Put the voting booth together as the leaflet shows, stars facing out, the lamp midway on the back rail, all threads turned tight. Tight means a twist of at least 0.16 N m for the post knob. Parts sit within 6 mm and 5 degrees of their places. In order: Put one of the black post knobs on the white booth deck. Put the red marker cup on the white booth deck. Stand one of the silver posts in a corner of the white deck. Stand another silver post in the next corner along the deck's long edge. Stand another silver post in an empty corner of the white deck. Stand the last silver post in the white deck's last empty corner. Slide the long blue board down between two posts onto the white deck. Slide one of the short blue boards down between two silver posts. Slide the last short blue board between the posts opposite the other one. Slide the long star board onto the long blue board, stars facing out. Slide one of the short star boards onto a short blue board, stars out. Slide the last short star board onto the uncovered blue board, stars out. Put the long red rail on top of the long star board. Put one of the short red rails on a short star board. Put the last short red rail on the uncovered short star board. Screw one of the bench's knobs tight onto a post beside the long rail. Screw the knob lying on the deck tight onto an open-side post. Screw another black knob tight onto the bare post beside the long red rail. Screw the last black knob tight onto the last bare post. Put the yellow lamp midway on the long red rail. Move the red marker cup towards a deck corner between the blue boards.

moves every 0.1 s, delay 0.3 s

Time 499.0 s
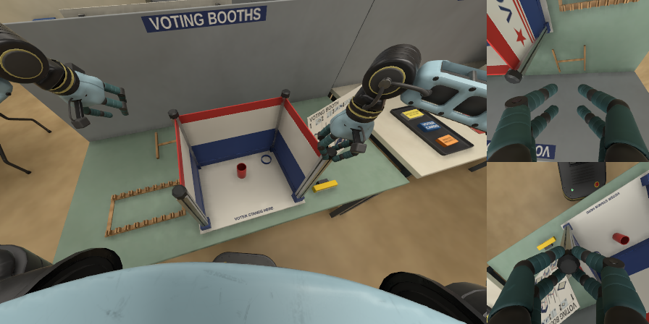C556 R567593320500600500403500524009t519488630i519514630m481513630r481489630e624540268 L414576347496585553402505483028t518522631i519478632m481478631r481522631e380550254

R501499499500458500500
R500499498500440500500i500502500m500501500r500498500
R500499499500433500500i500500499r500499499
R500500499500430500500t500499500r500498500e499501502
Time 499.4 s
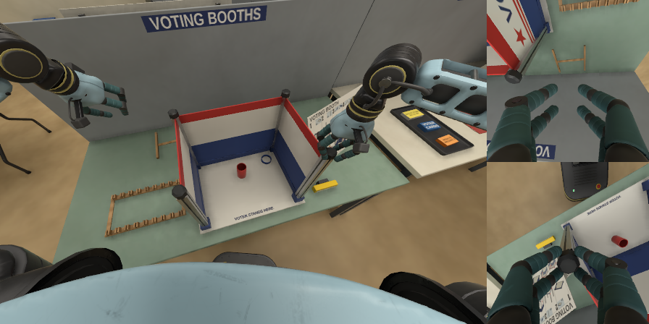C556 R567593321500600500402500519017t519484630i519517631m481517630r481485630e624539268 L414576347496585553402505483028t518522631i519478632m481478631r481522631e380550254

R501500499500430500500
R501499499500429500500
R501499498500429500500t500499500i500501501m500501500r500498500
R500499498500429500500t500498500i500502501m500502500r500498500
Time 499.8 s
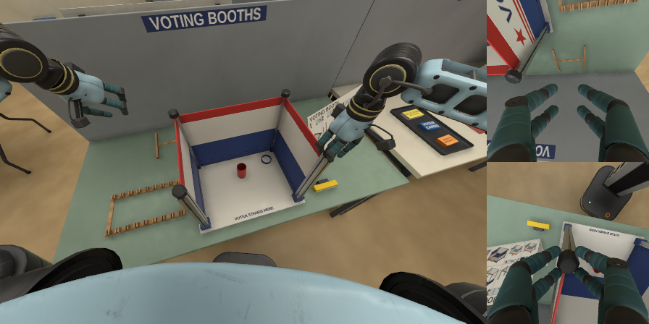C556 R567593321500600500417500444019t519482630i519518630m481518631r481483630e624540268 L414576347496585553402505483028t518522631i519478632m481478631r481522631e380550254

R500500498500429500500r500498500e500502501
R500499499501429501500
R500500499500430501500i500501500
R501500499500430500500r500499500
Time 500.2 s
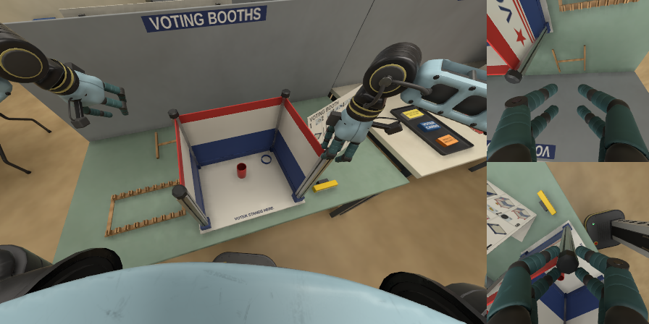C556 R568593320500600499472499404021t519481630i519519630m481519631r481481630e624541269 L414576347496585553402505483028t518522631i519478632m481478631r481522631e380550254

R501500499500430500500e500502501
R501499499501429500500
R500499499501429501500
R500499499500429501500
